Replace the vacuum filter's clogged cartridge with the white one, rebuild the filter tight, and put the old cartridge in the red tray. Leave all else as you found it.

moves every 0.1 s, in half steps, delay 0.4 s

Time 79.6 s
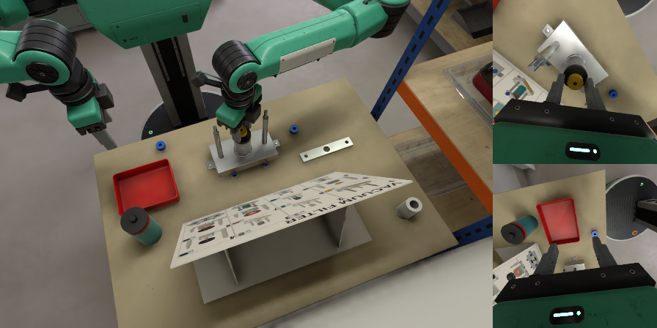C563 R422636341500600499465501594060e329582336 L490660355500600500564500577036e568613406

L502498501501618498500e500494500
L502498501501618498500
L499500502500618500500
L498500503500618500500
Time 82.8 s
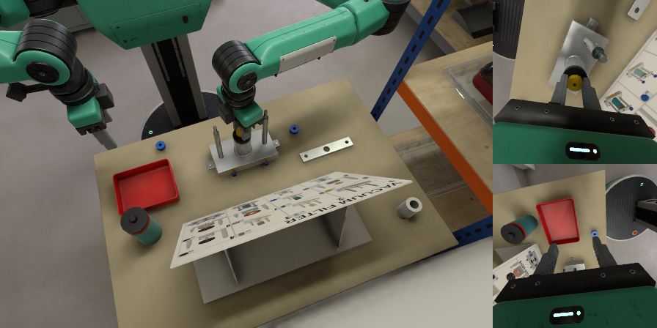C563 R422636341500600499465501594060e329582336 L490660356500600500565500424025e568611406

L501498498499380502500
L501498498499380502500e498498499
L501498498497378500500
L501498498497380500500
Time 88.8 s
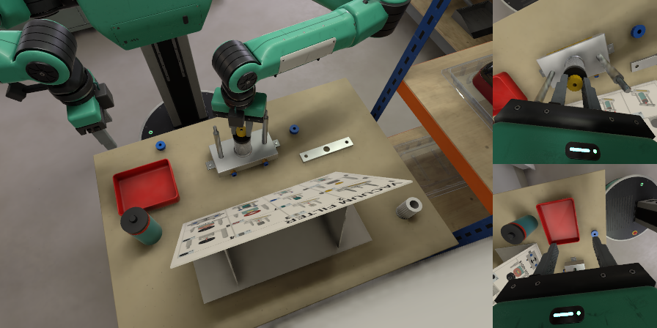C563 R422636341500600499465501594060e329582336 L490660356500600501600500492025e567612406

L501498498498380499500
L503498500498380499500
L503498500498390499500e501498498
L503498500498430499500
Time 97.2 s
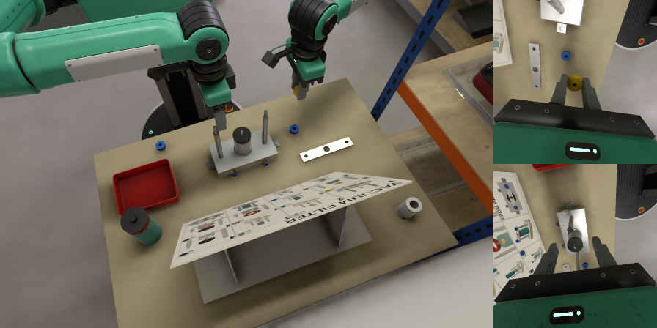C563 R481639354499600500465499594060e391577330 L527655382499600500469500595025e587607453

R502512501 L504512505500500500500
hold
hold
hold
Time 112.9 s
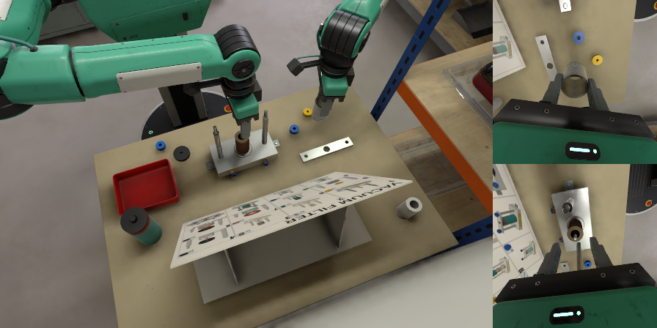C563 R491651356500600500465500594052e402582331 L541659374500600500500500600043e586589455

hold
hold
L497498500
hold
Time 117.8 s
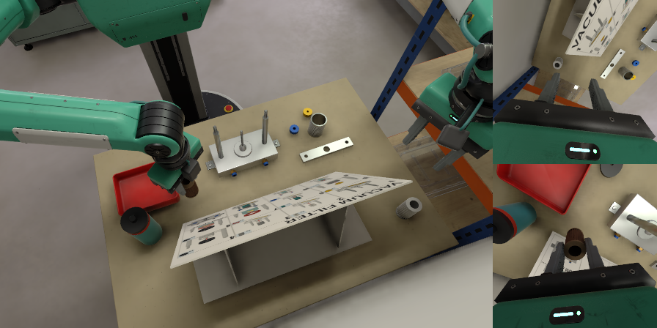C563 R461658322500600500549500587035e369583326 L570618314499600500439499579052e562570408

L514592501
L504590501
L500578500
L499564502
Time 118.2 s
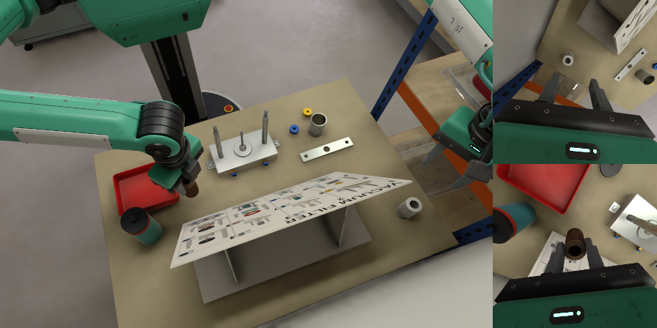C563 R461658322500600500549500587035e369583326 L584634313500600500433500574052e563579404

L500544503
L499528502
L499512502
hold
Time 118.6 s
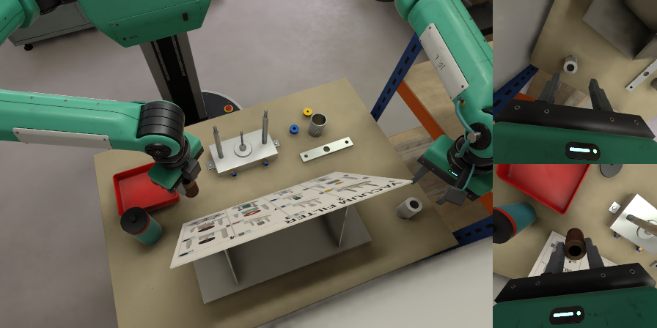C563 R461658322500600500549500587035e369583326 L587654312500600500433500574052e564589404

hold
hold
hold
R496512502 L505516504500490500500
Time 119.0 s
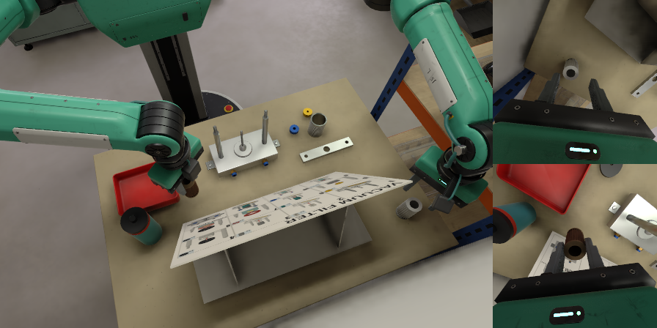C563 R461658322500600500549500587035e369583326 L587661312500600500433500574052e565592403

R496528502 L514534505500480500500
R499542502 L515550504503472500500
R500548500 L509554502500470500500
R497550500 L502548501500474500500e485526484
R496546502 L499536504500480500500
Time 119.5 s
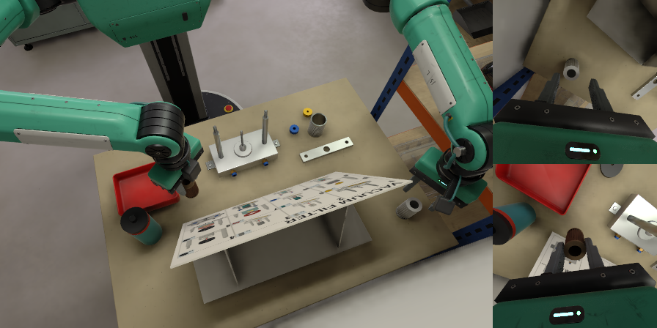C563 R461660322500600500549500587035e369584326 L588664313500600500429500571052e565593403

R496538502 L496522502498486499500
R497532500 L498514503498490499500
R499520502
R499510502500500500517e510500500
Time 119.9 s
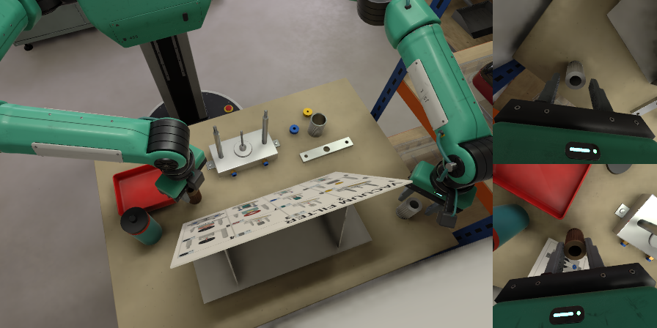C563 R461670322500600500549500587035e370589325 L590675313500600500417500555052e563599401

R499504502e507496500
Re503504500
hold
hold
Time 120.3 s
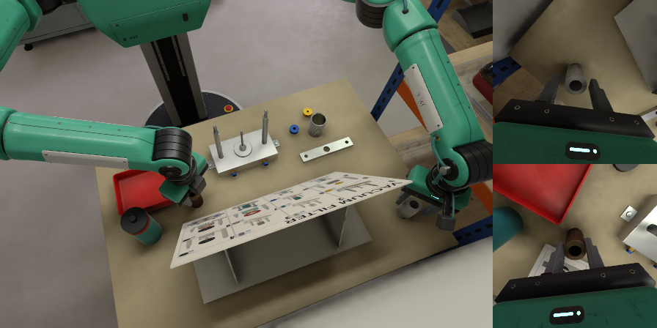C563 R461677322500600500549500587035e371593324 L590678313500600500413500550052e563600400

hold
hold
hold
hold
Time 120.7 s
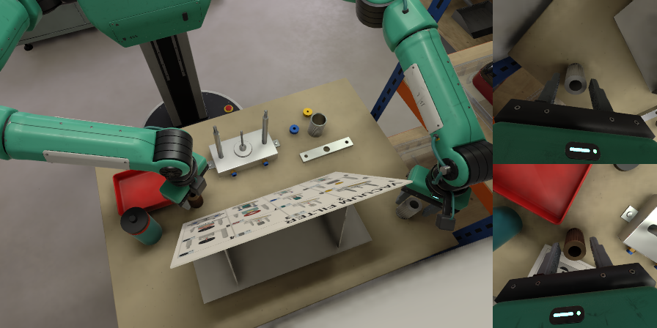C563 R461677322500600500549500587052e372593324 L590678313500600500414500550052e563600400

hold
L498496503500500500460
L498496503500500500460
L498496503500500500460
hold
R497488500 L496488502
R496468502 L495468504
R495448506500496500508 L496446505
R490434513500490500500 L496428505
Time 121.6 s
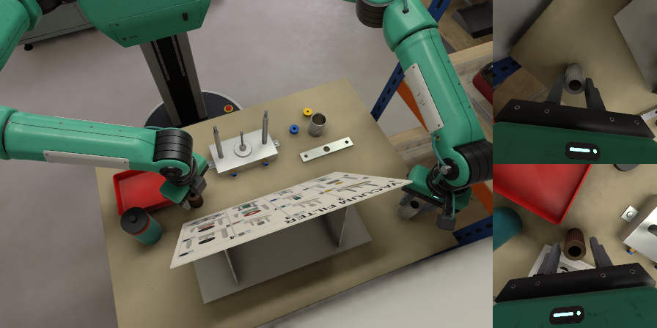C563 R461677322500600500549500587052e372593324 L590678313500600500414500550035e563600400

R477430523500478500500 L496414502
R461430538500462500500 L494402501
R451430551500450500500 L493396502
R447432557500444500500 L494394505
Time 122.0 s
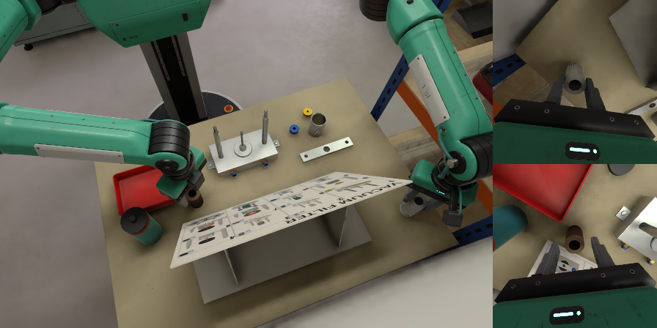C563 R461669322500600500547500588060e371590325 L590670313500600500414500550035e564597402

R445434559502442501500e450468513 L491398506500504500500
R447434557502442501500 L480402507500510500500
R452436554502448501500 L464410511501518498500
R457448547502456501500 L449422514501528498500
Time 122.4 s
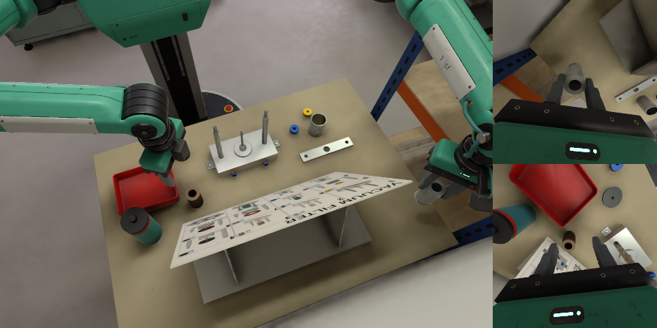C563 R453654331500600499519501598060e362582327 L590649313500600500414500550035e564587403

R467460537502466501500 L438430516500534500500
R476472525502478501500 L435434516500536500500
R486482515500488500500 L431440518502536501500
R492492507500496500500 L425452523502532501500
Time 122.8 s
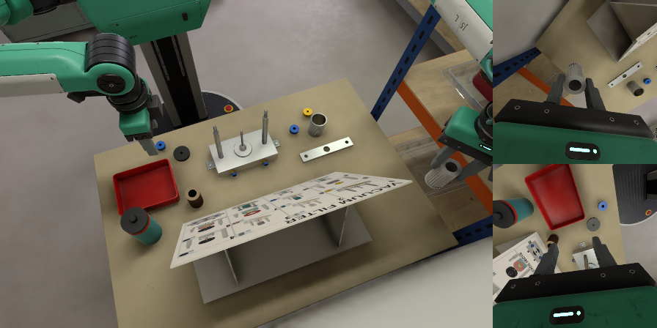C563 R442641343500600499479501598060e351576330 L585629314501600500419501559035e563578406

L418470528500528500500e505474524
L409486534500524500500e508480526
L405498539500522503500e509486524
L405502539502520501500
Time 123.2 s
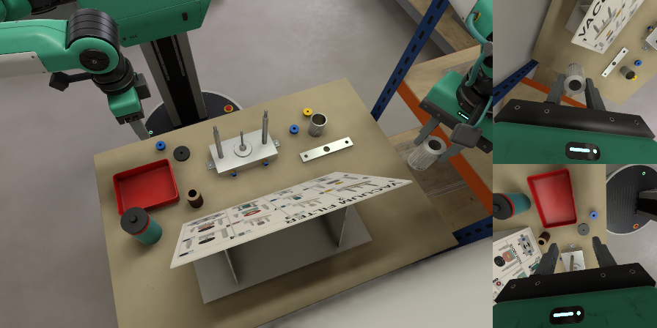C563 R438636347500600499465501594060e346574332 L571617318500600500437500578035e564569411

L407508537500520500500
R499498502 L406514534500520500500
L406520534502520501500
L406524534502520501500
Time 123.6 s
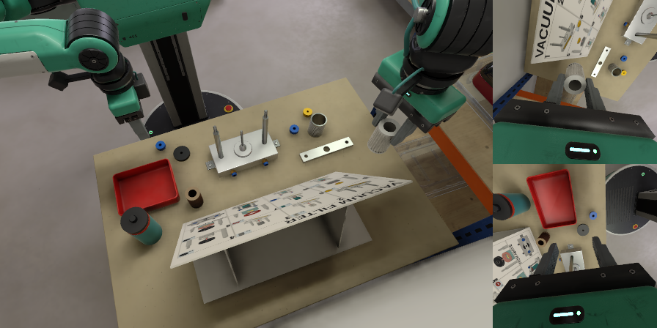C563 R438636347500600500465500594060e346574332 L552614325500600500452500588035e566564418

L409526534499520502500
L409528534499520502500
L411526535502520501500
L409526537502522501500
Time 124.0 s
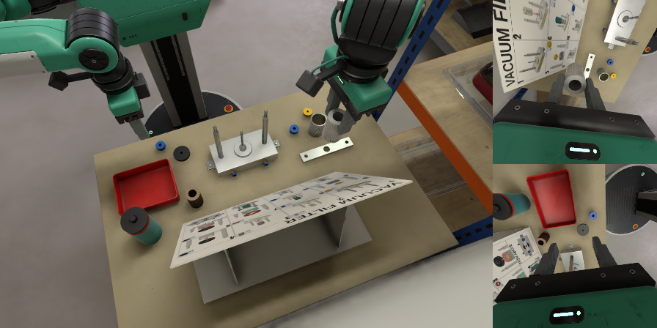C563 R438636347500600500465500594060e346574332 L533618333501600500466500594035e567563420

L410524542500522500500e486494482
L414520548500520500500e485490484
L420522550500518500500e486496482
L424528548500518500500e487504478
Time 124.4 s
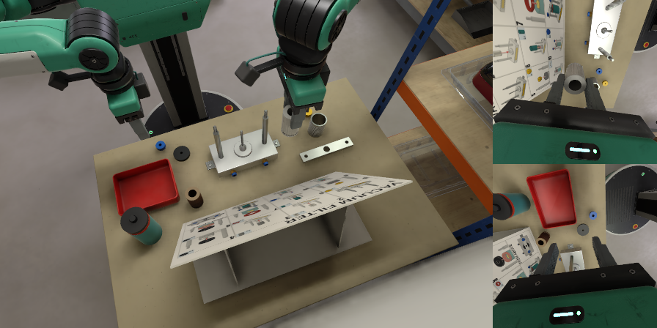C563 R438636347500600500465500594060e346574332 L514624341500600500480500598035e566563419

L442540537502514501500e490508477
L467550523502508501500
L486550512
L495540506
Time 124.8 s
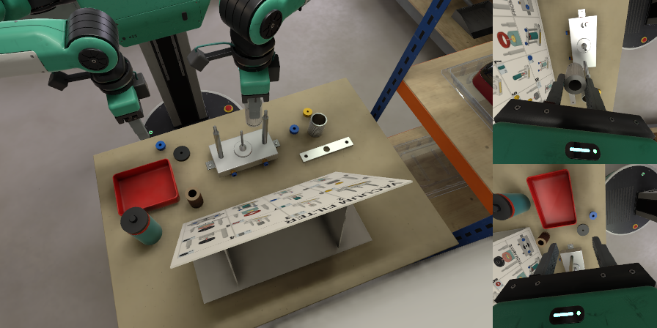C563 R438636347500600500465500594060e346574332 L496629351501600500495500600035e563561415

L498522503
L498508503
hold
hold
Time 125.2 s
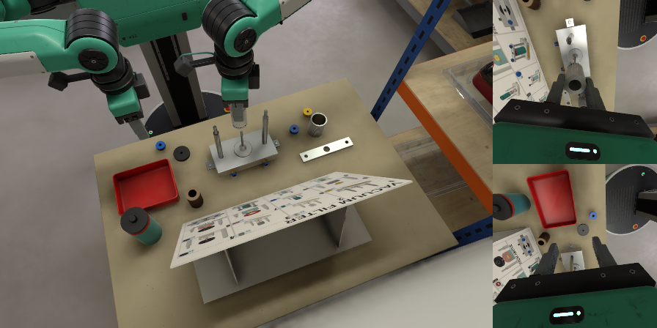C563 R438636347500600500465500594060e346574331 L489639355500600501501499600035e561564411

hold
hold
L502498501
R502498504 L502500501
L502500501
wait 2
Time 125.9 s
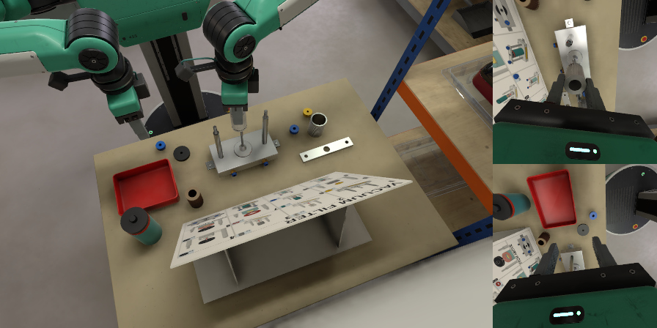C563 R438636347500600500465500594060e346574332 L489641355500600500501500600035e561565410

hold
L500514503
L503530502
L503544502
L502552501497500500500
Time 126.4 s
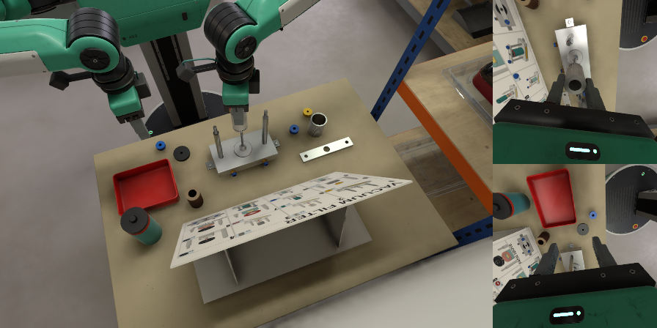C563 R438636347500600500465500594060e347573331 L490642355500600500501500600035e562565410

L500558503
L500558503
L499554502e496526482
L499552502e495522484
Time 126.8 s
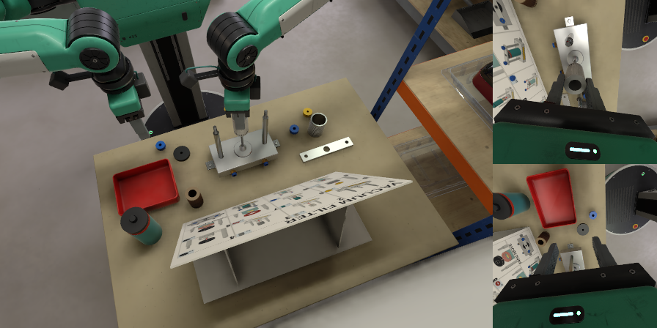C563 R438636347500600500465500594060e347573331 L490647355500600501501499600035e562568409

L499542502
L500532503
L500520500
L500512500
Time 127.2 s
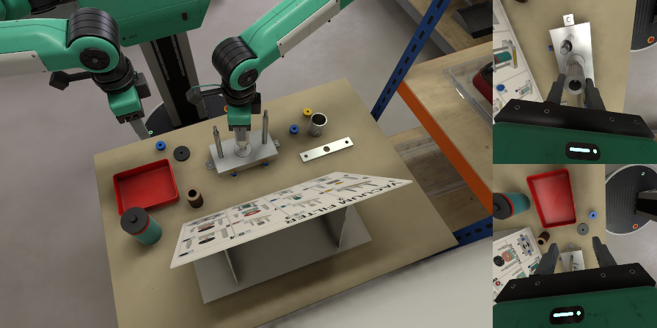C563 R438636347500600500465500594060e347573331 L490660356500600500501500600035e562574406

L500506500
hold
hold
L500502500498500499517
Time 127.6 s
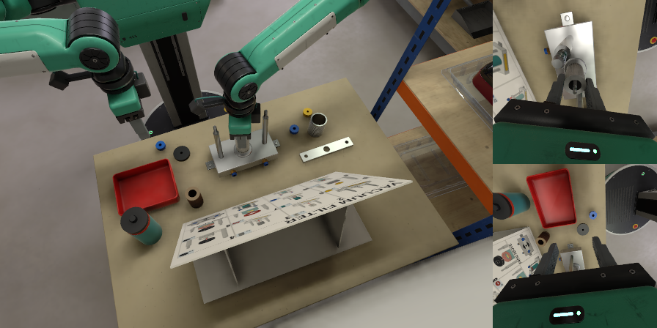C563 R438636348500600500465500594060e347574331 L490668356500600500501500600035e562578404

hold
hold
L500498503500500500500
L499486504
L499468504
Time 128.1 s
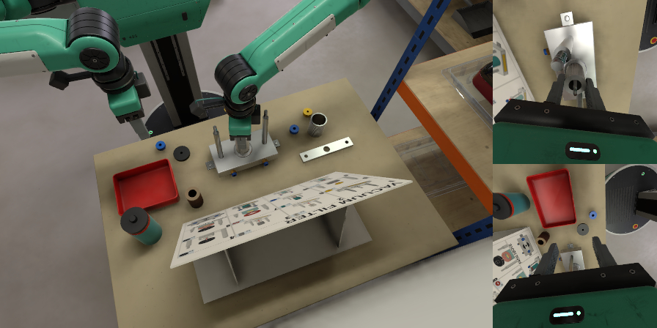C563 R438636348500600500465500594060e347574331 L490668356500600500501500600039e562578404

L500446503
L505426504
L512412507500500500506
L519402512e511456541
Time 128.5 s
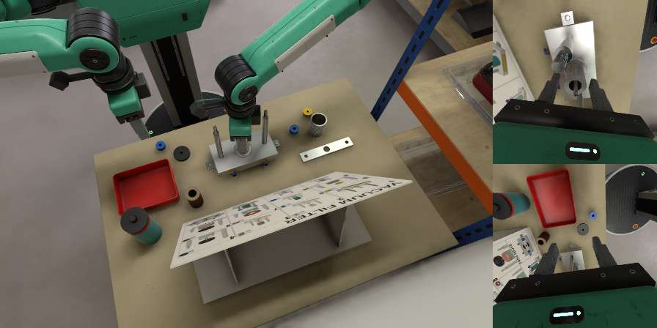C563 R438636347500600500465500594060e347574331 L490668356500600500501500600052e562578404

L526414515e515462544
L532434517
L549462522
L573482530
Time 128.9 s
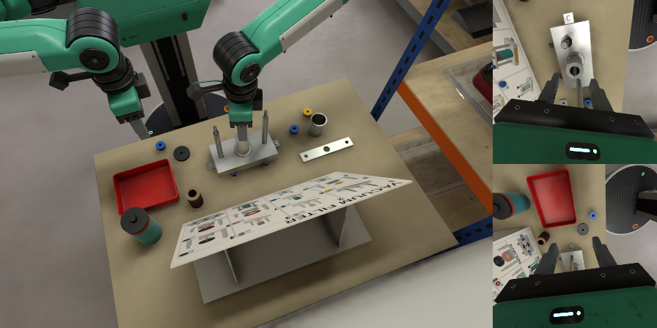C563 R438636347500600500465500594060e347574331 L492653356500600500501500600054e564571409

L588500536
L589516538
L586532535e537534571
L583548533e533540565
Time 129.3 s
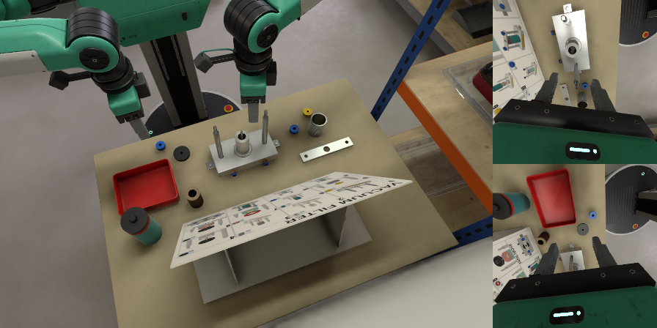C563 R438636347500600500465500594060e347573331 L499639359500600500501500600058e568566420

L580556533e530542563
L579556532e525542559
R499500502 L571552529e519538552
L557548523
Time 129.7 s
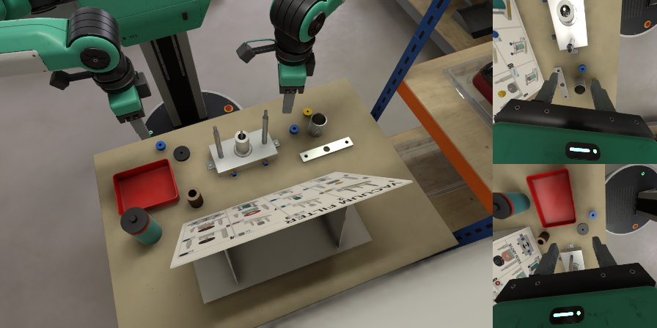C563 R439636348500600500465500594060e347574331 L518642366500600500501500600058e578572436

L538538516
L523528510
L511518506
L502506504
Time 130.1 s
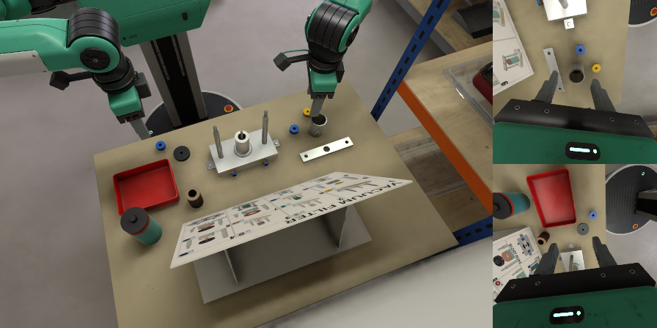C563 R439636348500600500465500594060e347574331 L536655372500600500501500600058e584581450

hold
hold
hold
hold
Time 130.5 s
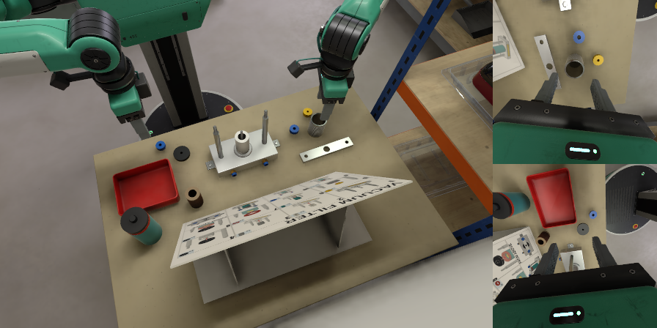C563 R439636347500600500465500594060e347574331 L542662374500600500501500600058e586586455

hold
L497498500
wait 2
L496496502
hold
L497500500
L498516499
L498534499
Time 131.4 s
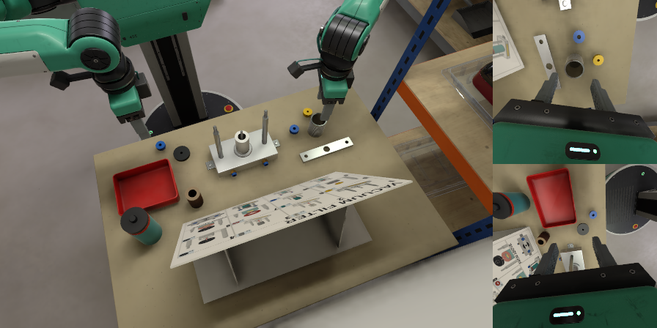C563 R439636347500600500465500594060e347574331 L542662374500600500501500600058e586586454

L496548499
L496554499
L497548500e499510482
L500536500
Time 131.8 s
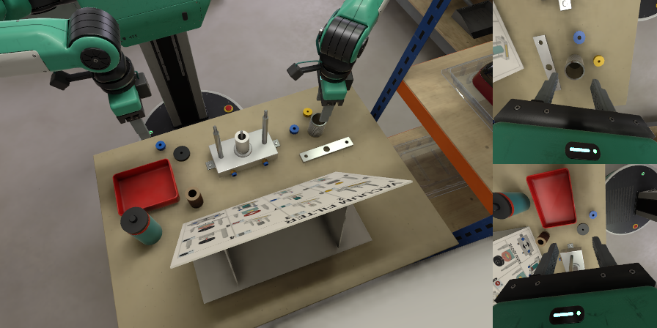C563 R439636348500600500465500594060e347574331 L542664374500600500501500600058e586586454

L499524502
L499514502
L499506502
hold
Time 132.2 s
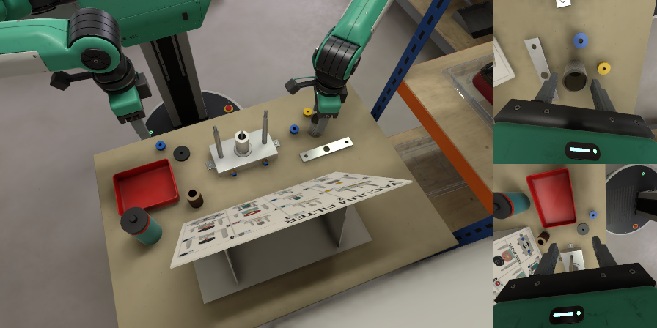C563 R439636347500600500465500594060e347574331 L541675374500600500501500600058e586589451

hold
hold
L497496500500500500460
L497498500500500500460
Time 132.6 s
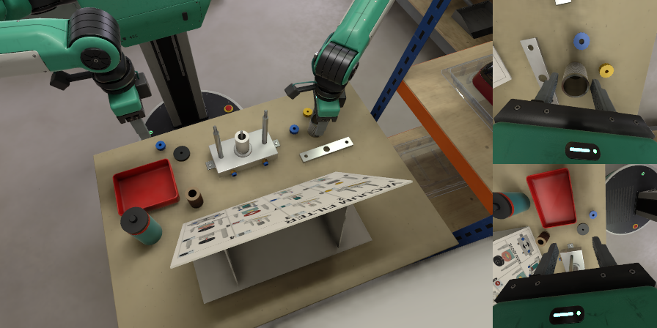C563 R439636347500600500465500594060e347574331 L541678374500600500501500600058e586590450

L499498502500500500460
L499498502500500500490
L496488502500500500490
L494470501500500500490
L488450499
L478434493
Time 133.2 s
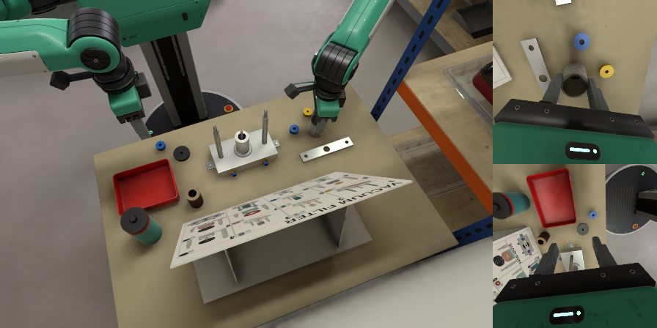C563 R439636347500600500465500594060e347574331 L541678374500600500501500600043e586590450

L464422488e492464481
L454416485e486454469
L448414483
L445412483
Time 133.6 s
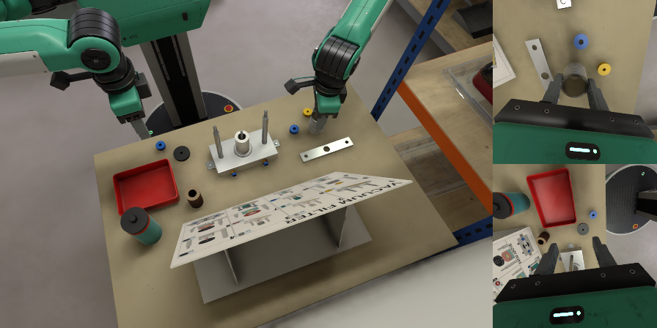C563 R439636347500600500465500594060e347574331 L540672374500600500501500600043e586589451

L446412485
L448412483
L446416482
L446424482e472452461
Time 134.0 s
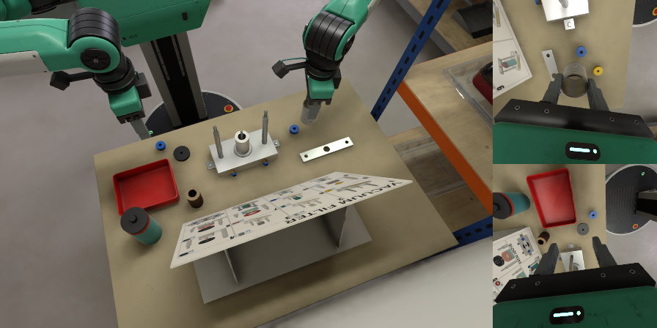C563 R439636347500600500465500594060e347574331 L532655370500600500501500600043e583580446

L440442480
L427464474
L415484470
L410496467
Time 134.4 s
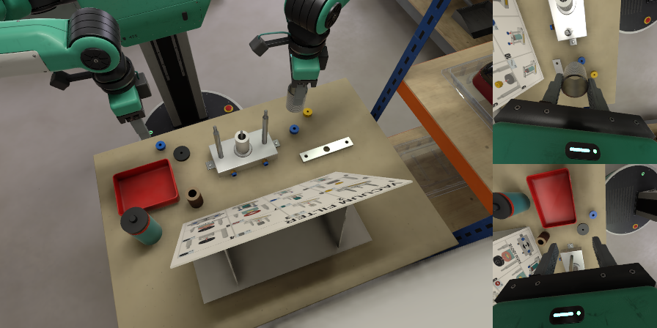C563 R439636347500600500465500594060e347574331 L521637367500600500501500600043e579571439

L417506470
L436518479
L455532486e473502457
L476546492e484510468
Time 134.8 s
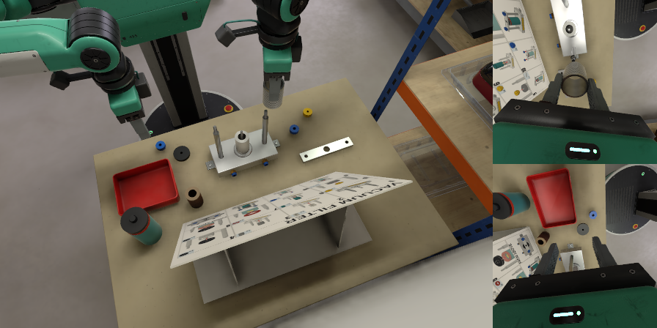C563 R439636347500600500465500594060e347574331 L506629361500600500501500600043e571563427

L488548496
L493538500
L496524502
hold
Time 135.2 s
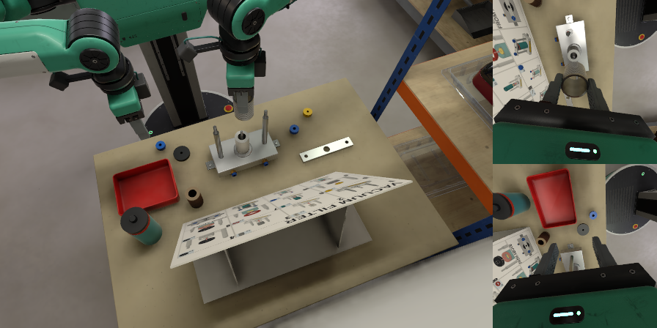C563 R438636347500600500465500594060e347574331 L491633356500600500501500600043e563561415

hold
hold
hold
L502498501
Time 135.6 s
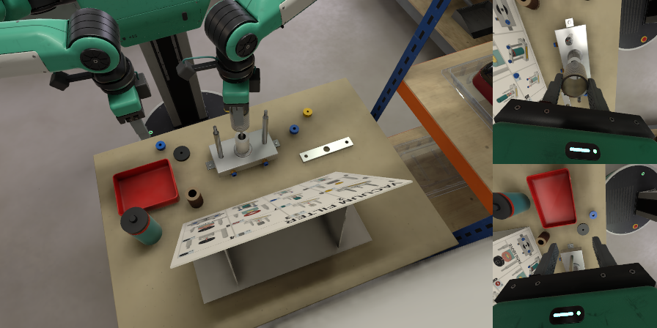C563 R439636347500600500465500594060e347574331 L490641356500600500501500600043e562564411

hold
hold
L500498503
hold
hold
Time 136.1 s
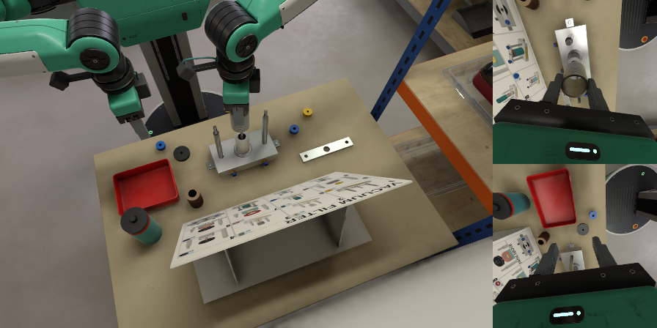C563 R438636347500600500465500594060e347574331 L490641355500600500501500600043e562564411

L499510502
L499522502
L500530500
L500536500
L499538502
L500534503
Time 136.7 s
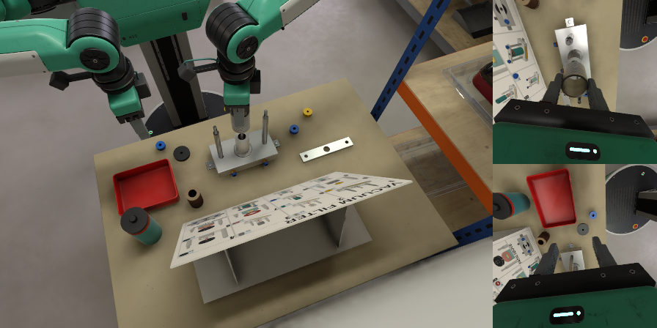C563 R438636347500600500465500594060e347574331 L490643356500600500501500600043e562565411

L500528503498500499500
L499522502
L499516502
L499508502
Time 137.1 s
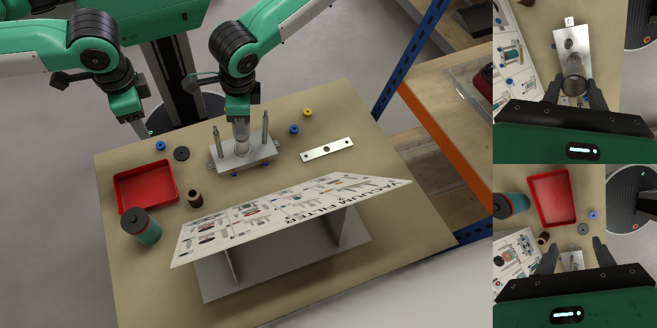C563 R438636347500600500465500594060e347574331 L490651355500600500501500600043e562568409

hold
hold
L500512503
L502528501
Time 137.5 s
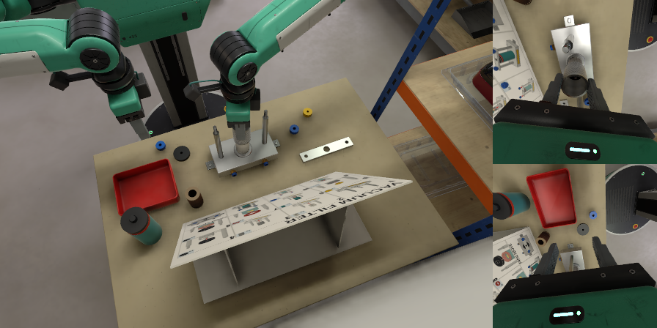C563 R438636347500600500465500594060e347574331 L490656355500600500501500600043e562571407

L500542500
L499546502e495522484
L499540502e495516486
L499530502
